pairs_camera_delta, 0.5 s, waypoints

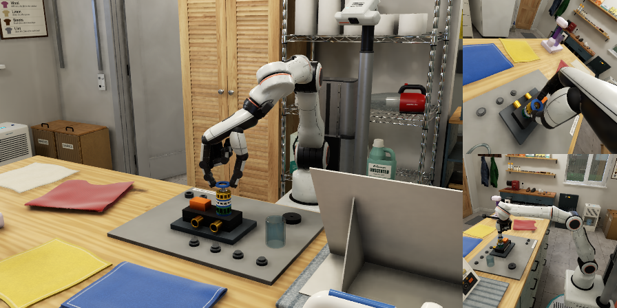R -21 69 1235, 1 98 20, -99 -1 11, 17, tips 21 41 177, 21 95 178, 9 63 91, -14 60 81, -31 59 74. Base. Camera 578, -2 -96 -29

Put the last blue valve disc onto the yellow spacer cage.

position x=+0 y=+16 z=+3 rotation rx=-0.4 ry=+0.0 rz=-0.2 grip=-15 thumb thumb_x=+0 thumb_y=+6 thumb_z=-1 index index_x=+1 index_y=-5 index_z=-1 middle middle_x=+0 middle_y=-1 middle_z=+1 ring ring_x=+0 ring_y=+0 ring_z=+0 little little_x=+1 little_y=+0 little_z=+1
